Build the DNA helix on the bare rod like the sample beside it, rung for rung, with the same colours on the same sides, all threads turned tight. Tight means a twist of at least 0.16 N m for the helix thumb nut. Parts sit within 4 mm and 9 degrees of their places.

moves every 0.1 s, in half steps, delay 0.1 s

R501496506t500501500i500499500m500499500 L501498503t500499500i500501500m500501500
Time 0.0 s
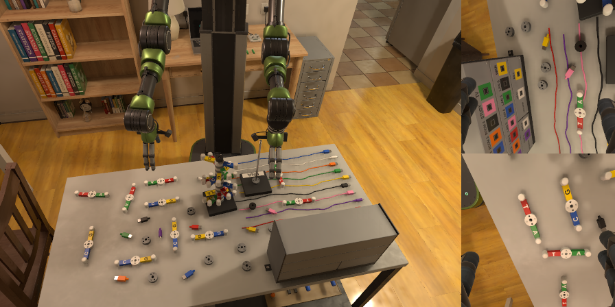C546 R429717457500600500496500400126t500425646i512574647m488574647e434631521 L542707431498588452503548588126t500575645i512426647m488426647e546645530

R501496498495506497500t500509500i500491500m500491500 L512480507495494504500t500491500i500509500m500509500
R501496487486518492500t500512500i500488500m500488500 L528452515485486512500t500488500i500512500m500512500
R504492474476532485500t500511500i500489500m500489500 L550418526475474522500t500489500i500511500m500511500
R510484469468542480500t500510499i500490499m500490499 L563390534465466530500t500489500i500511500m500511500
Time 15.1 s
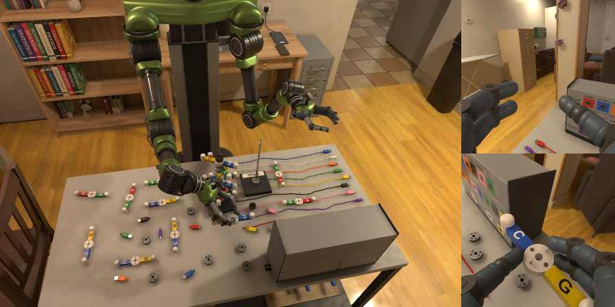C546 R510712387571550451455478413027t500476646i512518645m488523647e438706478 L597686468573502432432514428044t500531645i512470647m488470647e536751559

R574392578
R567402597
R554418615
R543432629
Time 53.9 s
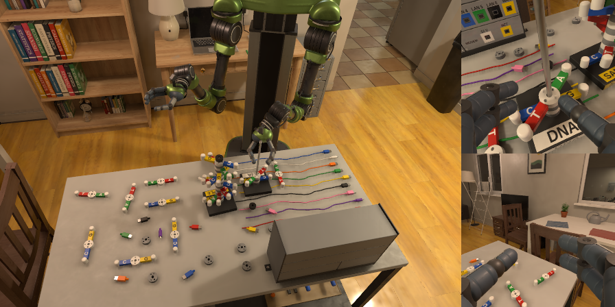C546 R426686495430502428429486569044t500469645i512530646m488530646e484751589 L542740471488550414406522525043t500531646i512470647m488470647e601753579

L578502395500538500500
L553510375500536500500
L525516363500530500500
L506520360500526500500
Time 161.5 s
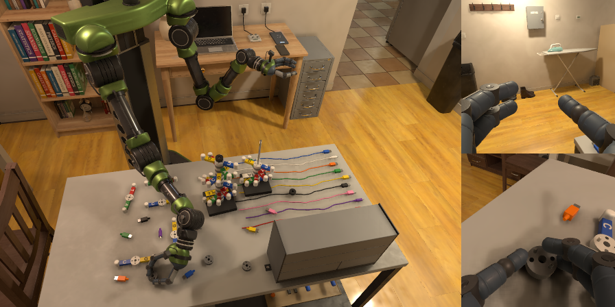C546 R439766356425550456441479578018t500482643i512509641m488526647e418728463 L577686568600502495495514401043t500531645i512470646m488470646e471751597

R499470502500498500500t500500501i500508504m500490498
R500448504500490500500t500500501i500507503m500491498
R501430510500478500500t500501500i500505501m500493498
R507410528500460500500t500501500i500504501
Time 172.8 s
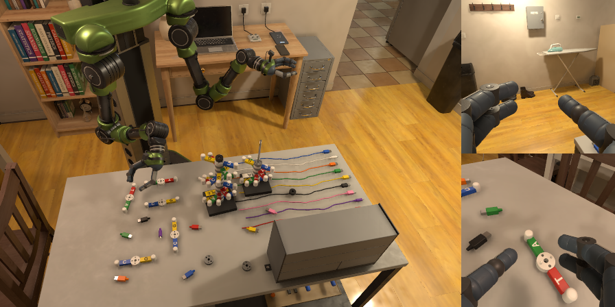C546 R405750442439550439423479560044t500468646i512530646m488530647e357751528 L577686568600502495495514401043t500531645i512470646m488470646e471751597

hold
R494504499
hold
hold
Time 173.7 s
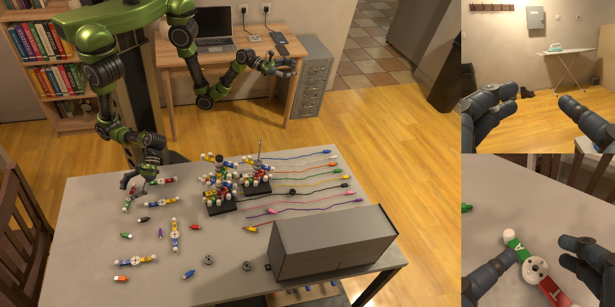C546 R399761440434550444428478566044t500468646i512530646m488530647e355750532 L577686568600502495495514401043t500531645i512470646m488470646e471751597

R497532501t500505500i500496500m500495500
R499518502t500506500i500495500
R499508502t500506500m500495500
Rt500506500i500495500m500495500
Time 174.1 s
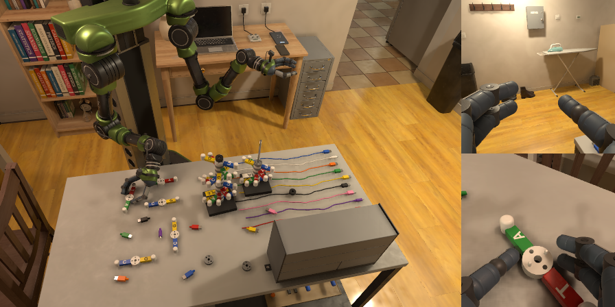C546 R399766440434549444428479566037t500473646i512526646m488526647e354749532 L577686568600502495495514401043t500531645i512470646m488470646e471751597

R497504501t500501500i500500501m500499500
Rt500509497i500494499m500493498
Rt500517493i500487496m500486495
Rt500522491i500483494m500482494
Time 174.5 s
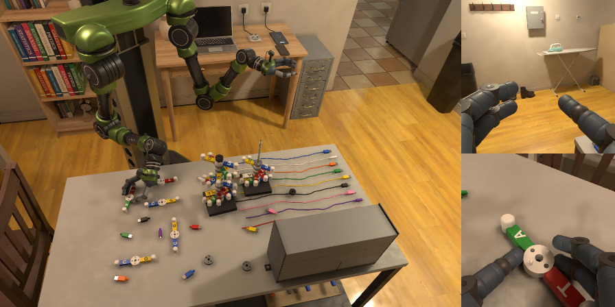C546 R399766440434550444428479566026t500479644i512520646m488523646e354749532 L577686568600502495495514401043t500531645i512470646m488470646e471751597

R497498501t500518493i500488496
R497488501t500514495i500495498
R499474502t500509497i500501501m500483495
R509454505501496498500t500503500i500506503m500487497
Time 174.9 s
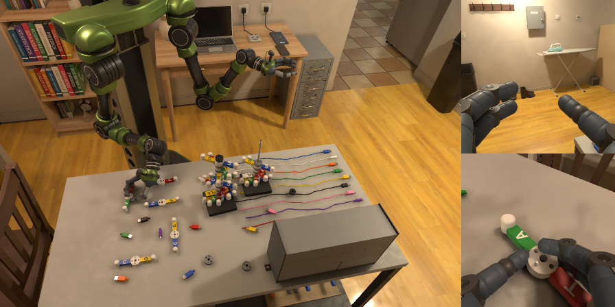C546 R399765440434550444428478566018t500482643i512509642m488526647e354749532 L577686568600502495495514401043t500531645i512470646m488470646e471751597

R524440510501490498500t500498502i500511504m500492498
R559442527500480500500t500498501i500510503
R592454542499472502500m500494499
R613466560500468500500t500501500m500494499
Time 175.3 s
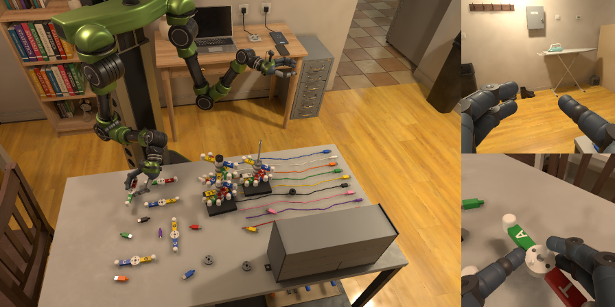C546 R408756444440550438422478558027t500477645i512519646m488524647e355750527 L577686568600502495495514401043t500531645i512470646m488470646e471751597

R620470569500468500500t500503499i500501500
R617468577500470500500t500506499i500498500m500492498
R614462582500470500500t500508498i500497499m500492498
R609458586500468500500t500508498i500496499m500491498
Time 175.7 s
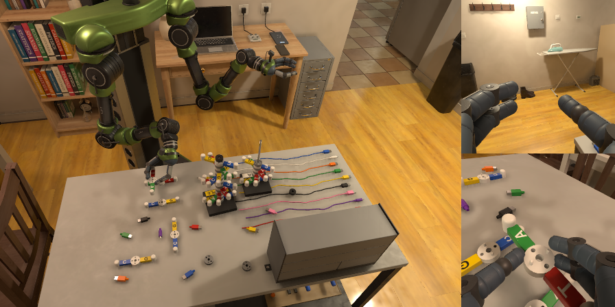C546 R429750456452550427412478543026t500478645i512519646m488523647e362753518 L577686568600502495495514401043t500531645i512470646m488470646e471751597

R605452588501466498500
R602446590501464498500i500499500
R597440590500462500500t500504499i500501501m500492498
R593434590500460500500t500502499i500503501m500493498
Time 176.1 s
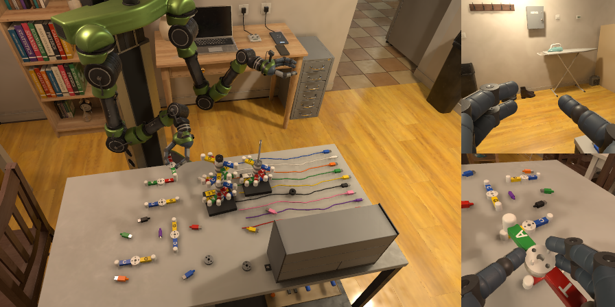C546 R448741471469550419405478523025t500479645i512517645m488524647e374754514 L577686568600502495495514401043t500531645i512470646m488470646e471751597

R592430587500458500500t500501500m500494499
R590424583500454500500i500503501m500495499
R588420578500452500500
R588414570500446500500
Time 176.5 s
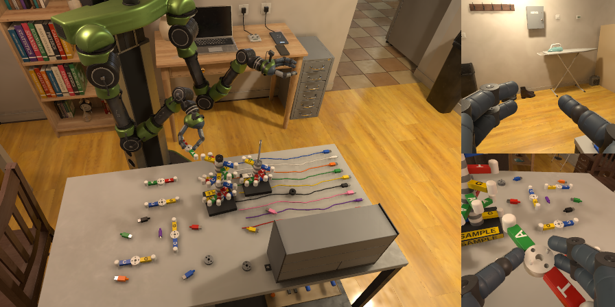C546 R464728486492549413403478497028t500477646i512520646m488523647e389754517 L577686568600502495495514401043t500531645i512470646m488470646e471751597

R590410560501442498500i500501500
R594406541501436498500m500496499
R597406522500432500500t500502500i500501500m500497499
R599412495500430500500
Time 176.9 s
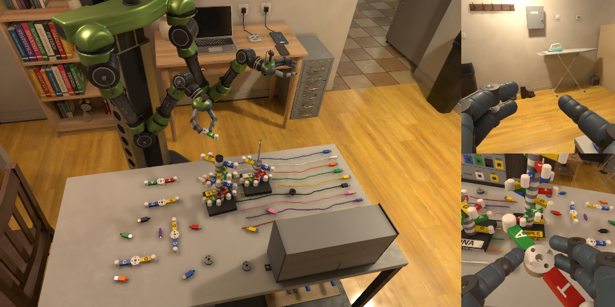C546 R482713495524550417410478462028t500477646i512521646m488523647e404751522 L577686568600502495495514401043t500531645i512470646m488470646e471751597

R601420473500430500500t500502499
R601432447501432498500
R601442428501436498500
R597454411500442500500t500503499i500499500m500495499
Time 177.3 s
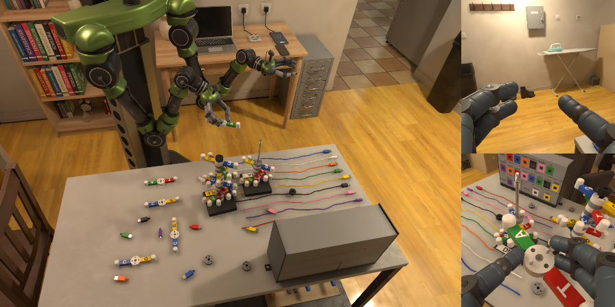C546 R501700488555550433433478429028t500477645i512521646m488523647e419745514 L577686568600502495495514401043t500531645i512470646m488470646e471751597

R592462407500450500500t500507498i500497499m500493498
R576474415500460500500t500508498i500495499m500491498
R558482432501470498500i500496499
R531488461t500506498i500498499m500492498
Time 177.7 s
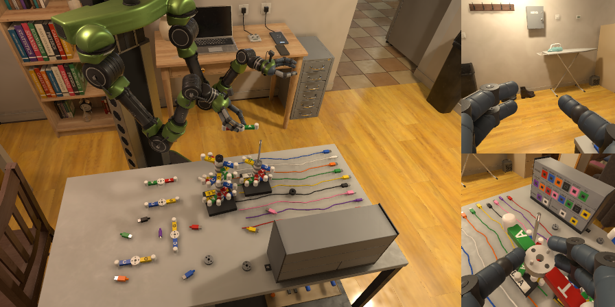C546 R516695474570550449454478414025t500478645i512517646m488524647e429738500 L577686568600502495495514401043t500531645i512470646m488470646e471751597

R513494482t500502499i500502500m500494498
Rt500502500i500503501m500495499
Rt500502500
Rm500494499
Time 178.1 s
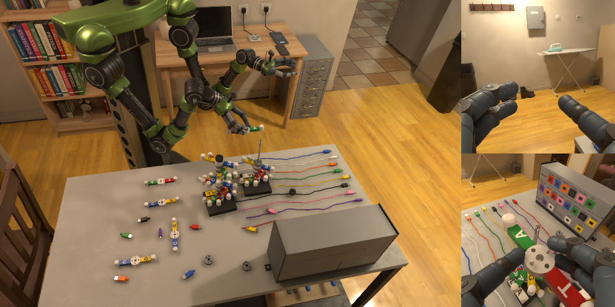C546 R518694472572550451456478413027t500477646i512519646m488523647e430737497 L577686568600502495495514401043t500531645i512470646m488470646e471751597

Rm500495499
hold
R510498492500498500500i500501500
R535500477t500502500i500502500m500496499
R559502461
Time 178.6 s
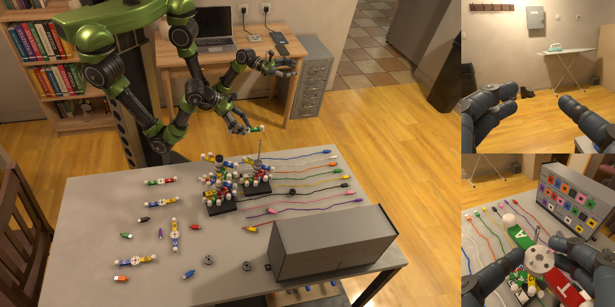C546 R520694471572550452457478413028t500477646i512520646m488523647e430737497 L577686568600502495495514401043t500531645i512470646m488470646e471751597

R570504454m500497499
R563502459500498500500t500502499
R544500471
R524500484
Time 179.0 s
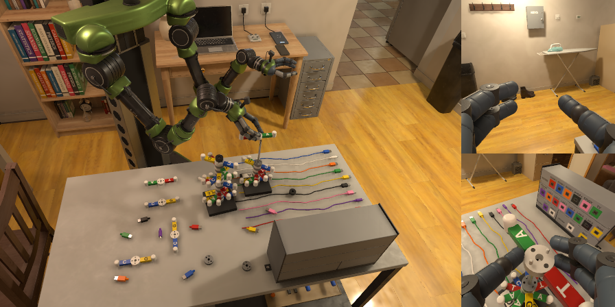C546 R532695463572550453458478412028t500477646i512521646m488523647e435732493 L577686568600502495495514401043t500531645i512470646m488470646e471751597

R509506494t500503499i500499500m500495499
R501508498t500504499
R497510501
R496510500
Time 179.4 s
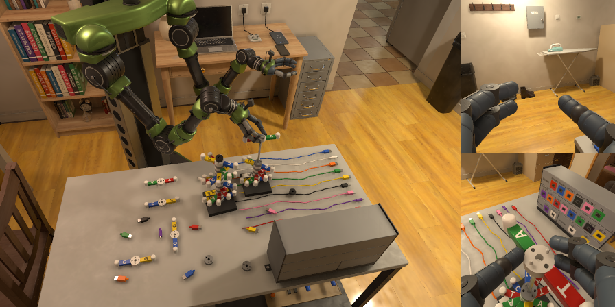C546 R533696463573550453458478412028t500477646i512520646m488523647e435732493 L577686568600502495495514401043t500531645i512470646m488470646e471751597

R496508500
R497506501
R497506501
hold
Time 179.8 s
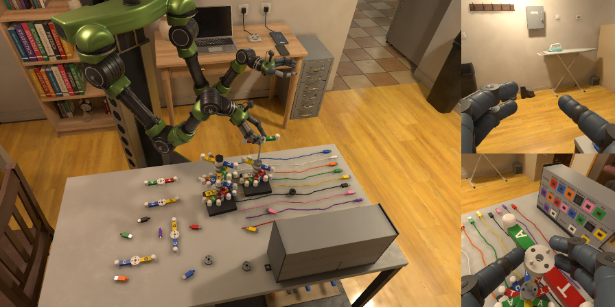C546 R533698463573550453458478412028t500477646i512520646m488523647e434733493 L577686568600502495495514401043t500531645i512470646m488470646e471751597

hold
hold
R497520501
R498544499
R498576499
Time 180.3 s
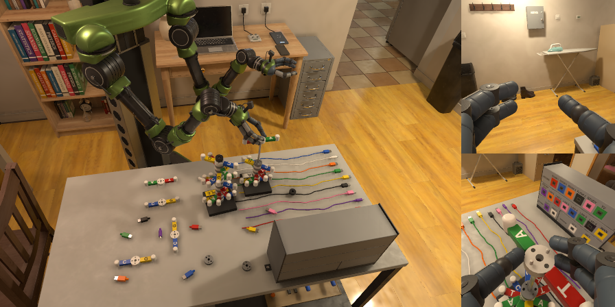C546 R533700463573550453458478412028t500477646i512520646m488523647e432735494 L577686568600502495495514401043t500531645i512470646m488470646e471751597

R497592498
R496602500
R497598501
R497578501
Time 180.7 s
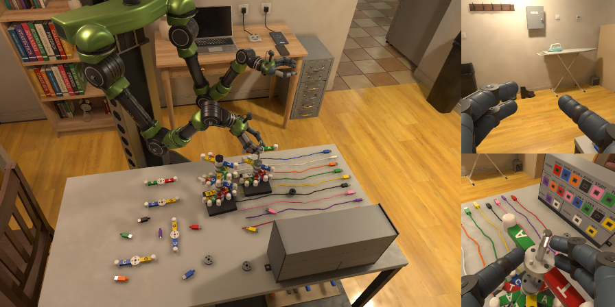C546 R533716462572550453458478412027t500477645i512520646m488523647e423741498 L577686568600502495495514401043t500531645i512470646m488470646e471751597

R497554501
R497534501
R498522499
R498518499
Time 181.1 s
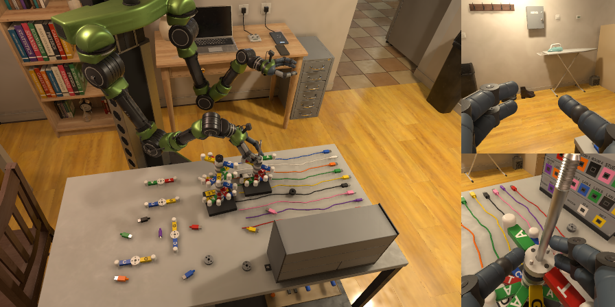C546 R533726463573550453458478412027t500477645i512520646m488523647e419744499 L577686568600502495495514401043t500531645i512470646m488470646e471751597

R498514499
R497510501
hold
hold
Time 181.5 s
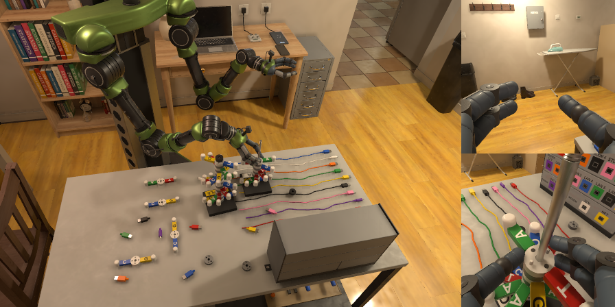C546 R533728463573550453458478412027t500477645i512520646m488523647e418744500 L577686568600502495495514401043t500531645i512470646m488470646e471751597

hold
Rt500502500m500497499
Rt500499500m500499500
Rt500498500i500502500m500501500
Rt500497500i500503500m500503500
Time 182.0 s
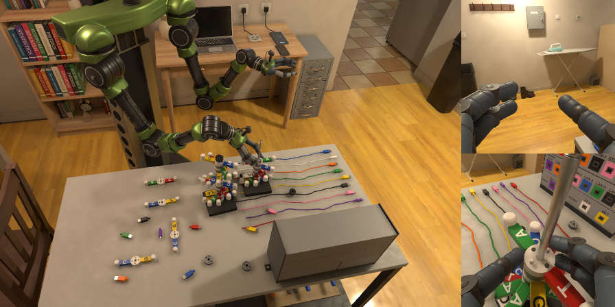C546 R533729463573550453458478412030t500476646i512521646m488524647e418744500 L577686568600502495495514401043t500531645i512470646m488470646e471751597

Rt500496500i500505500m500504500
Rt500495500i500506500m500505500
Ri500505500m500503500
hold
Ri500502500
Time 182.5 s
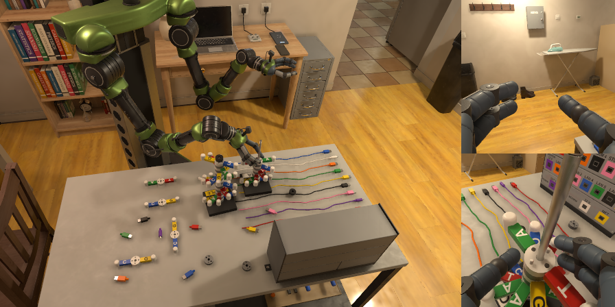C546 R533729463573550453458478412041t500471646i512528646m488529647e418744500 L577686568600502495495514401043t500531645i512470646m488470646e471751597

Rm500500499
R496486500t500498500i500502500m500501499
R492466502
R477448511
R453444527
